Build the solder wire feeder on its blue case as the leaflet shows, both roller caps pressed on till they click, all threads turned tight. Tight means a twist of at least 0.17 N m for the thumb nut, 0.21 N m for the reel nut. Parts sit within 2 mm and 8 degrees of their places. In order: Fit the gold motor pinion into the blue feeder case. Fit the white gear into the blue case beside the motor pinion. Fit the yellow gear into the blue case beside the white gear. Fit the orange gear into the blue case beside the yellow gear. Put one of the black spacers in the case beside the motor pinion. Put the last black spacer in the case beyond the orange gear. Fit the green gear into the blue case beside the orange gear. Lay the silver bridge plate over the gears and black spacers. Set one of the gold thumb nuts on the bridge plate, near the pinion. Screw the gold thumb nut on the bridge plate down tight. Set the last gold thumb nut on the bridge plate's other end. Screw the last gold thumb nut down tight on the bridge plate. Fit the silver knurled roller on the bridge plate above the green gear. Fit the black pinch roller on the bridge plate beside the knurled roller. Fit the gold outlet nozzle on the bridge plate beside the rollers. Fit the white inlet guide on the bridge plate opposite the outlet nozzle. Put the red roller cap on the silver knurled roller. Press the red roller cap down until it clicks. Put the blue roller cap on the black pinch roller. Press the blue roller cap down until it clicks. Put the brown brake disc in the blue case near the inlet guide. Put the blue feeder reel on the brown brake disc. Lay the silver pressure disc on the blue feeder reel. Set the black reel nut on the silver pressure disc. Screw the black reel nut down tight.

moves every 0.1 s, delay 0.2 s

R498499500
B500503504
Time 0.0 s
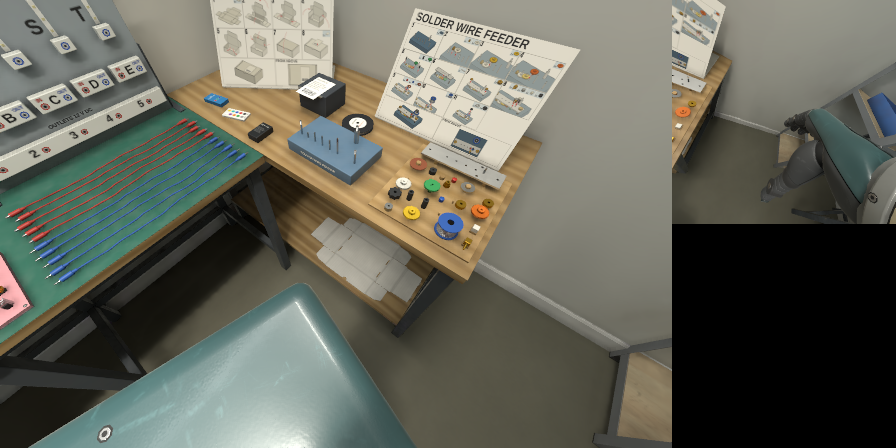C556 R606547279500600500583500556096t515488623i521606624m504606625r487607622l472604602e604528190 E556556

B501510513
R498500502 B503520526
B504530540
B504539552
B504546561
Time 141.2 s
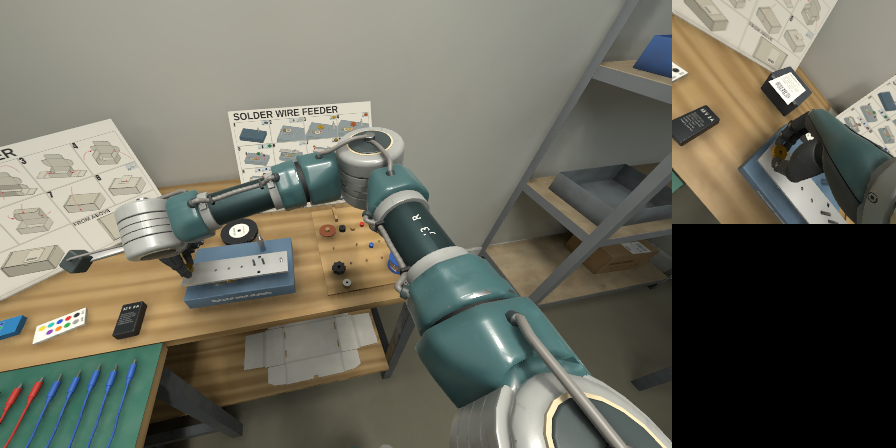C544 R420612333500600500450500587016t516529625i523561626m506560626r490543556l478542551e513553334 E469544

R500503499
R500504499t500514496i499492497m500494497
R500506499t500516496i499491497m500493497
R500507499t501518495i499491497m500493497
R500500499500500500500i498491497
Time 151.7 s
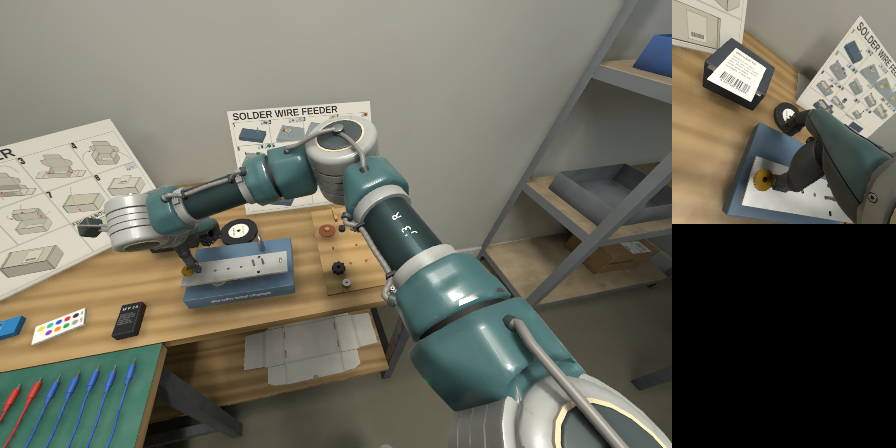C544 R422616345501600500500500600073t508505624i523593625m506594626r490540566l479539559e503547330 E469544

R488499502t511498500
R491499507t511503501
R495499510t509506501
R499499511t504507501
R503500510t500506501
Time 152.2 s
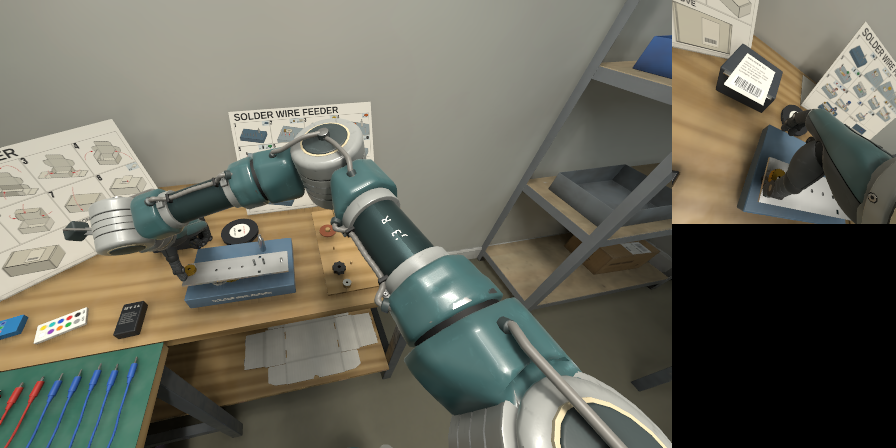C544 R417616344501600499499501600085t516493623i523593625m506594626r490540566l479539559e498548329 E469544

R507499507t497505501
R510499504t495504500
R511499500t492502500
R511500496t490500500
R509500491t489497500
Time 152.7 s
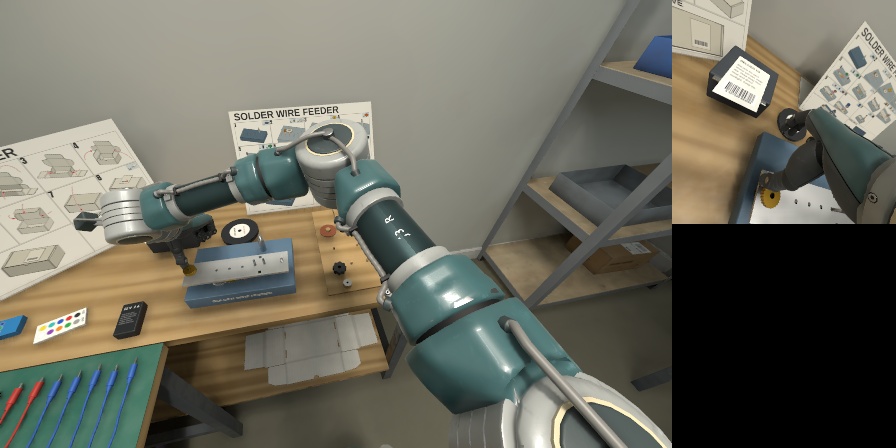C544 R419616349501600500500500600076t524503625i523593625m506594626r490540566l479539559e501548329 E469544

R506501488t490493499
R501501486t493490499
R496500486t497489498
R492500489t501490499
R490500492t504491499
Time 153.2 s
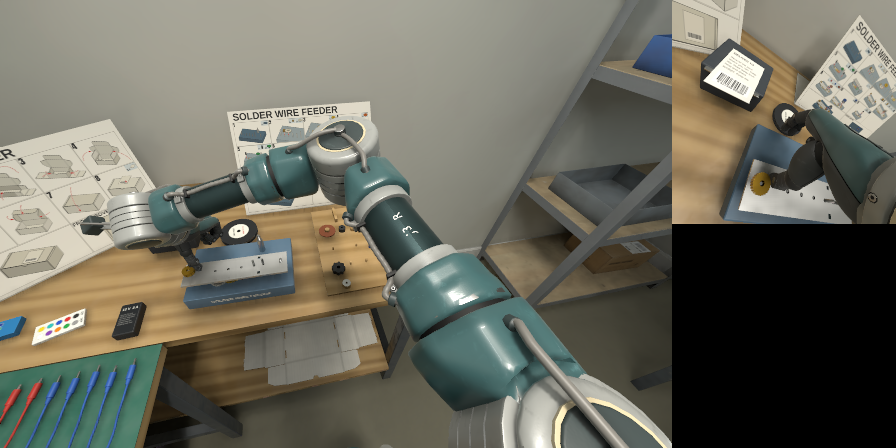C544 R423616346501600500500500600072t510506625i523593625m506594626r490540566l479539559e503548330 E469544

R492499494t507494500e491497496
R495499497t509498500e496498498
Rt509501501e498500499
Rt507503501
Rt505505501
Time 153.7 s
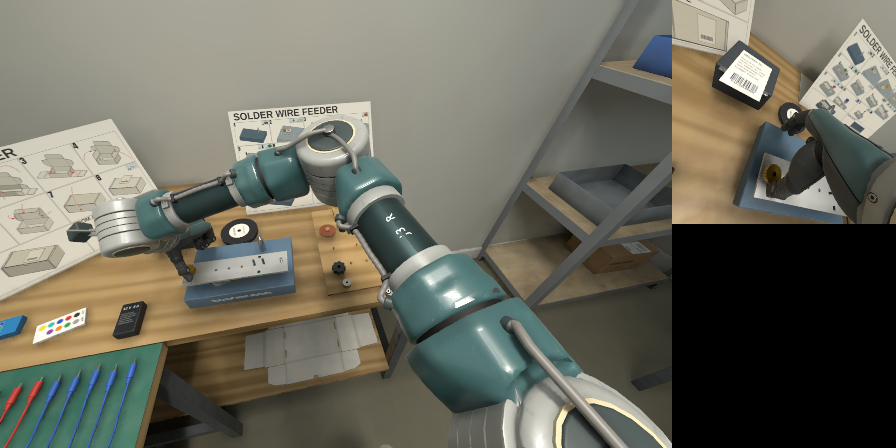C544 R420616343501600500499500600084t511494623i523593625m506594626r490540566l479539559e500547329 E469544

Rt504506501
R495499501t503507501
R492499504t503508501
R492499507t502509501
R495499510t500510501
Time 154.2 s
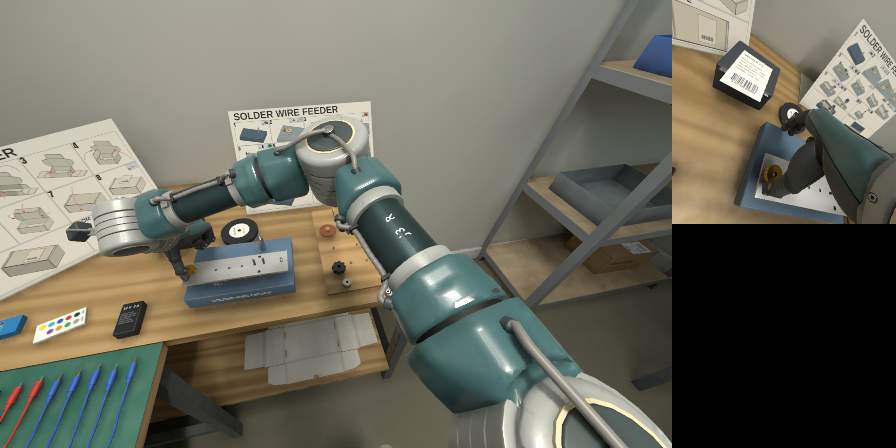C544 R419616343501600499499501600084t516495624i523593625m506594626r490540566l479539559e499547329 E469544

R499499511
R504499510t496509501
R508500507
R510500504t494503500
R511500500t492501500
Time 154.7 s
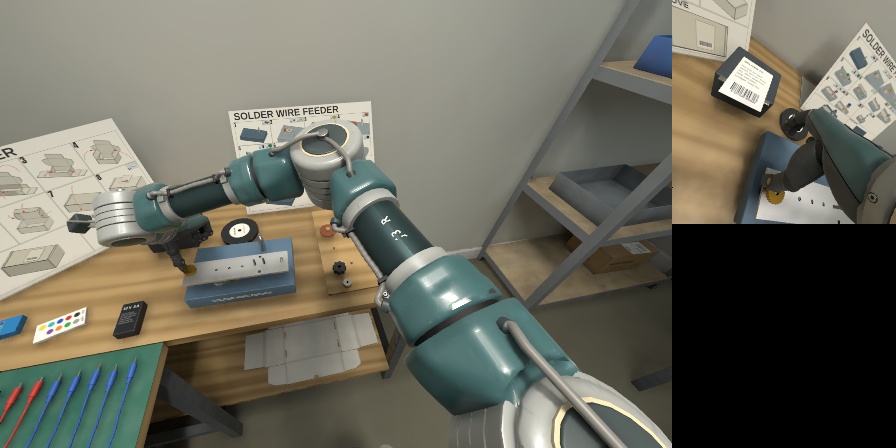C544 R417616348501600499500501600076t521503625i523593625m506594626r490540566l479539559e499548329 E469544

R511500496t492498500
R508499492t495496500
R504500489t497494499
R500499488t500494499
R496500487t502492499
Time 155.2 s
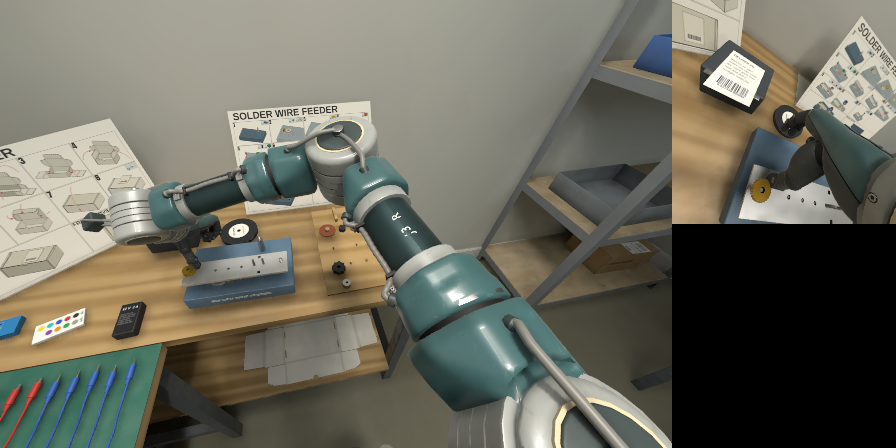C544 R422616347501600500500500600072t512506625i523593625m506594626r490540566l479539559e503548330 E469544

R492500489t504491499e490498496
R489500492t506491500
R487499496t509493500
R487499501t511497501
R490499506t511502501
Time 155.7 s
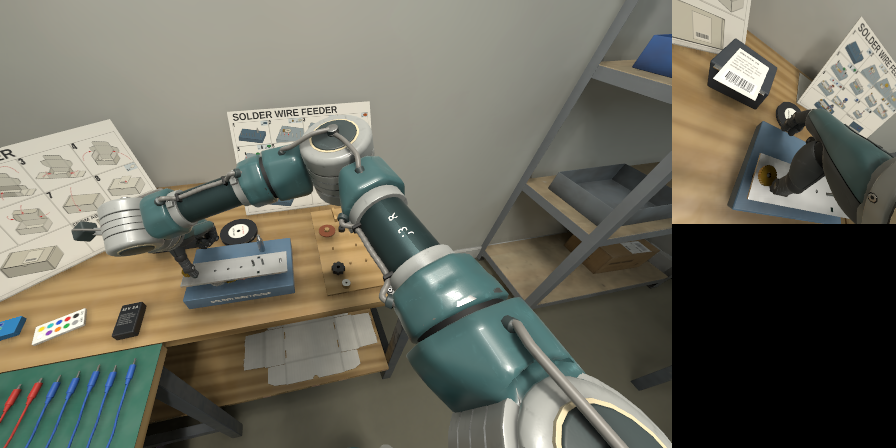C544 R421616343501600500499500600080t507498623i523593625m506594626r490540566l479539559e500547329 E469544

R494499510t508505501
R500499511t503506501
R504499509t500507501
R507499506t497505501
R509500504t495505500
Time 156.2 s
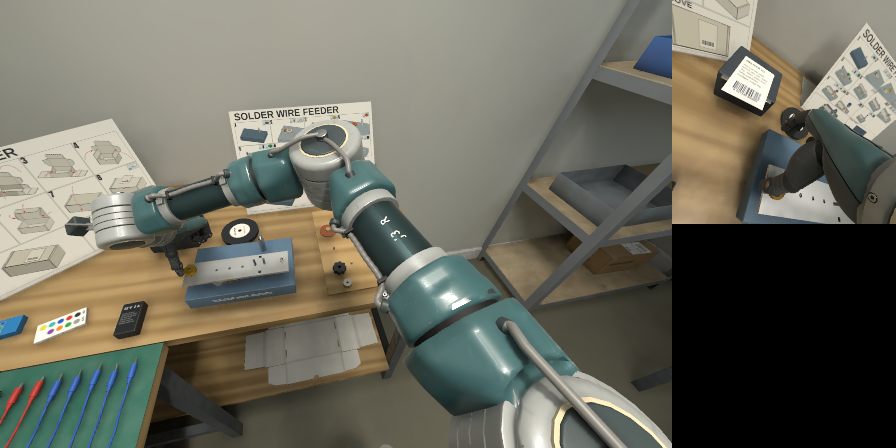C544 R417616347501600499500501600082t521496624i523593625m506594626r490540566l479539559e499548328 E469544

R511500500t492504500
R512500496t490502500
R510500492t488498500
R506500488t488494499
R501501486t491491499
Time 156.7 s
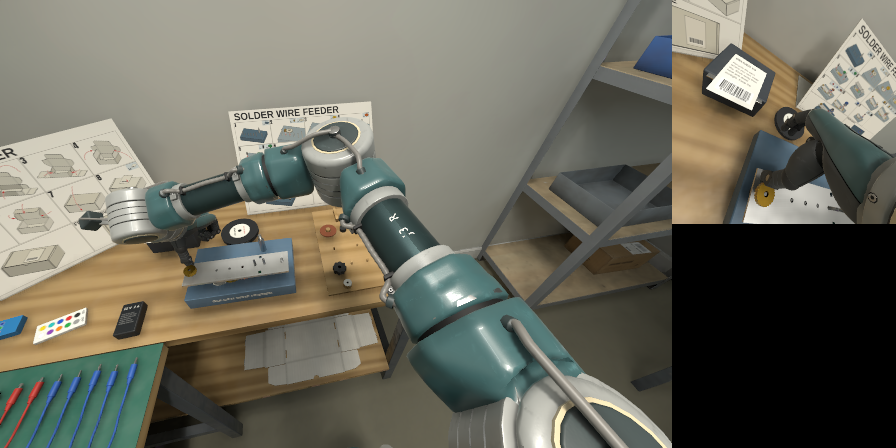C544 R421616348500600500501500600071t522507625i523593625m506594626r490540566l479539559e503548330 E469544

R496500486t495489499
R492500488t499490499
R490500491t503491499e488498495
R492500494t506493499e491497496
R495499497t509497500e495500498
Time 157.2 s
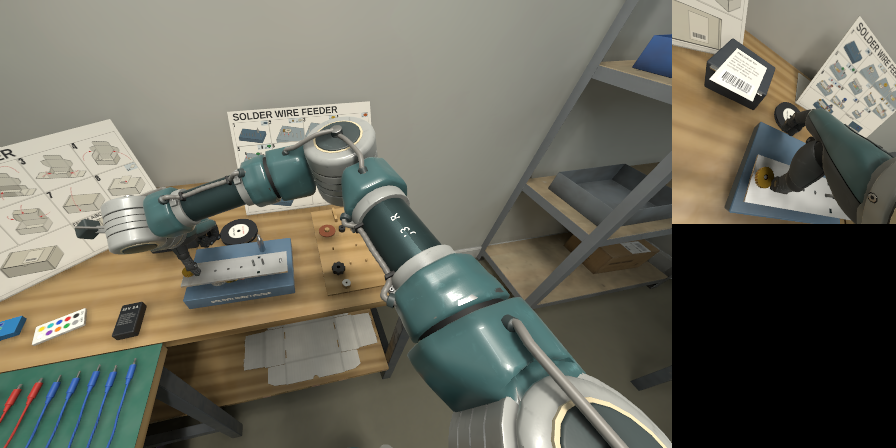C544 R422616344501600500500500600077t506502624i523593625m506594626r490540566l479539559e502548330 E469544

Rt510500501
Rt508503501
Rt506504501
R497499501t504506501
R495499502t504506501
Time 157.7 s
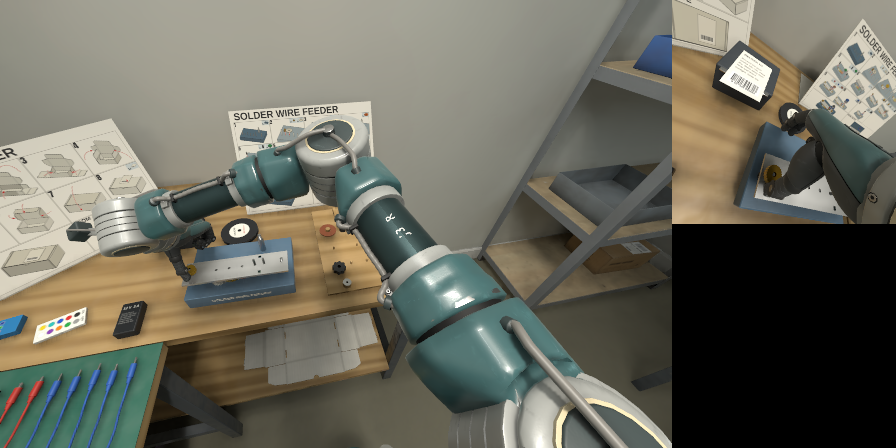C544 R420616343501600499500501600084t514494623i523593625m506594626r490540566l479539559e500547329 E469544

R494500503t503508501
R495500504t502509501
R497499505t500510501
R498499506
R500499507t497509501
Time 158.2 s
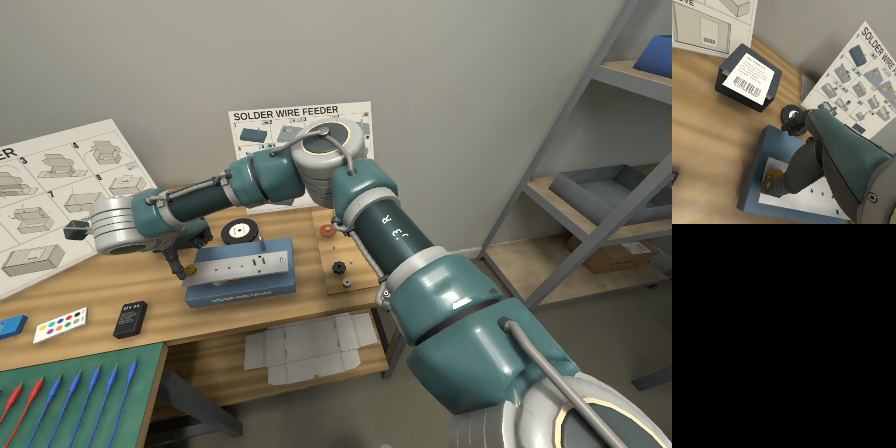C544 R418616344501600499499501600083t519496624i523593625m506594626r490540566l479539559e499548329 E469544

R501500506t495509501
R503500505t494507501
R504500505t493505500
R505499504t492502500
R507500503t491500500
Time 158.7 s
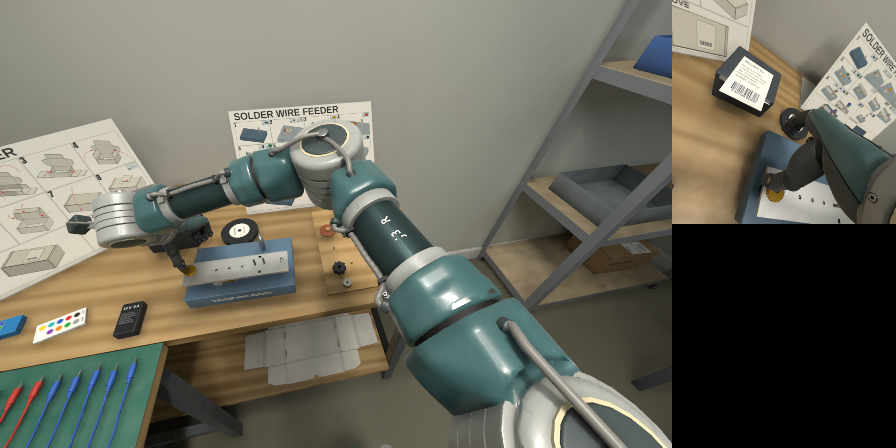C544 R417616347501600499500501600074t520504625i523593625m506594626r490540566l479539559e499548328 E469544

R507500500t492498499
R507500498t493495499
R505499497t497494499
R505500496t499493499
R504500495t500492499
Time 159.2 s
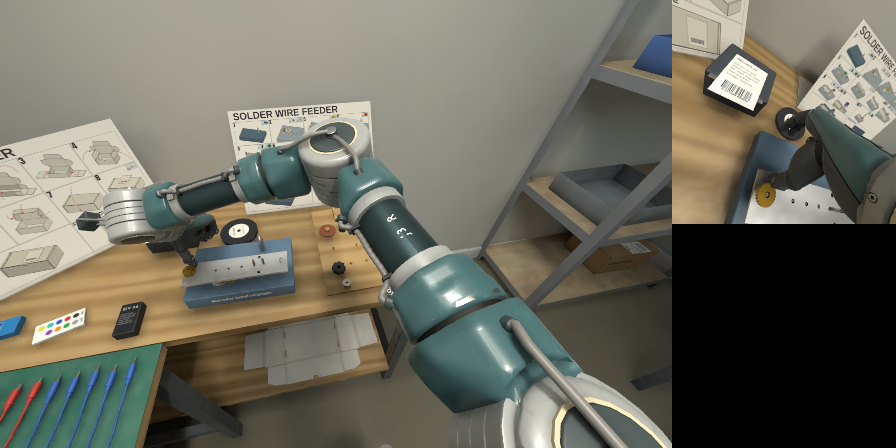C544 R420616348501600500500500600071t512507625i523593625m506594626r490540566l479539559e501548329 E469544

R504500493t500491499
R502500492t501490499
R500499491t502490499
R498499491t504490499
R497499491t506490499
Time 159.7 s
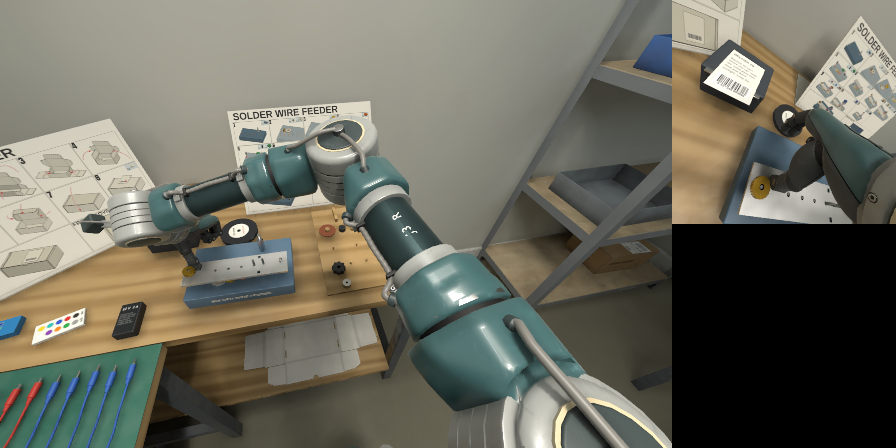C544 R422616347501600500500500600074t510505624i523593625m506594626r490540566l479539559e503547330 E469544

R495500492t507492499
R494499493t508494500
R493499494t509497500
R492499496t509501501
R492500498t508504501
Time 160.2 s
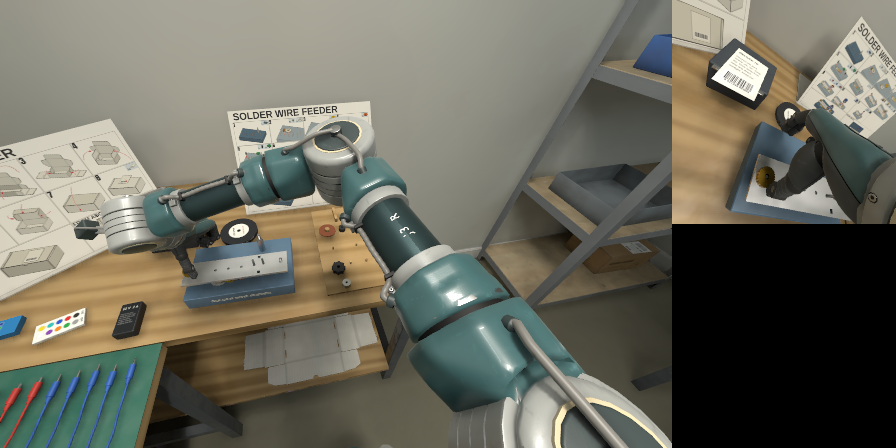C544 R422616344501600500499500600085t510494623i523593625m506594626r490540566l479539559e502548330 E469544

R493499501t507506501
R494499502t504507501
R495499503t502508501
R496500504t500508501e496498498
R497500505t498508501
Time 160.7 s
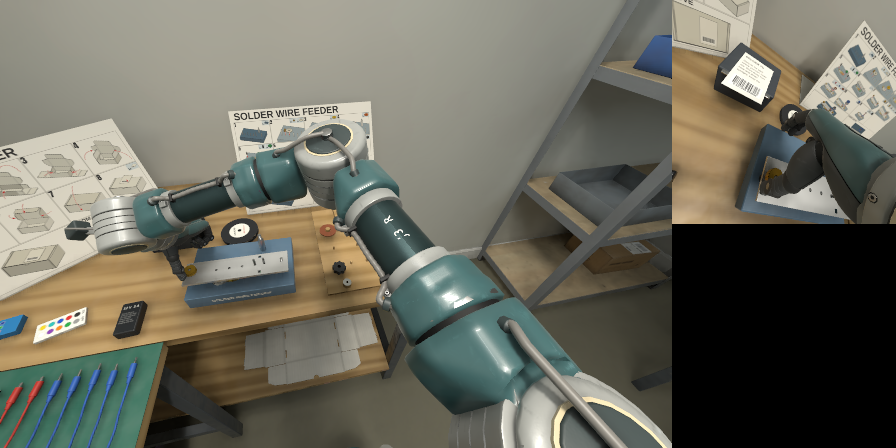C544 R418616344501600499499501600084t520494624i523593625m506594626r490540566l479539559e499548329 E469544

R499499506t496508501
R501499505t495506501
R503499505t494505500
R504499505t493504500
R505500505t492503500
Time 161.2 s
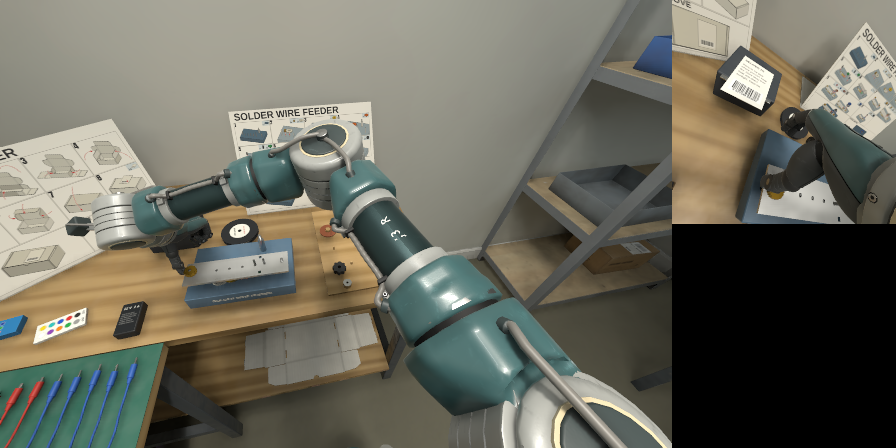C544 R417616346501600499500501600077t521501625i523593625m506594626r490540566l479539559e498548328 E469544

R506500504t490501500
R508500502t489501500
R509500500t488499499
R509500498t486497499
R506500496t491494498
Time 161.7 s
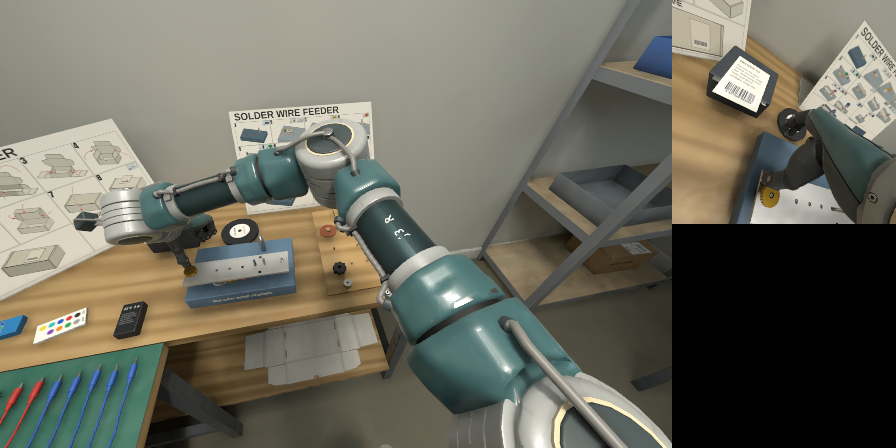C544 R419616348500600500501500600073t521505625i523593625m506594626r490540566l479539559e501548329 E469544

R504500494t496493499
R503499494t504497500
R502499493t507497501
R500499493t508496500
R498500492t508494500
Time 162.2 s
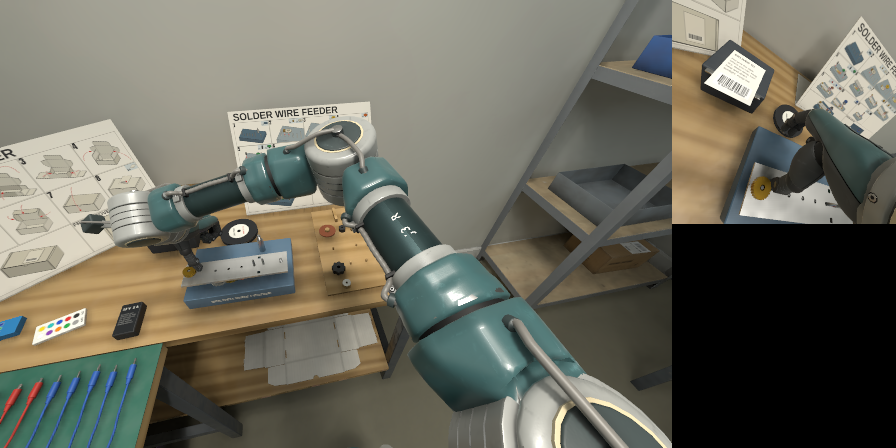C544 R422616347501600500500500600075t508503624i523593625m506594626r490540566l479539559e503548330 E469544

R497500491t508492500
R495500490t509490499
R493501490t510487499
R499499499500500500500t511484499 B500500500
Rt513481498
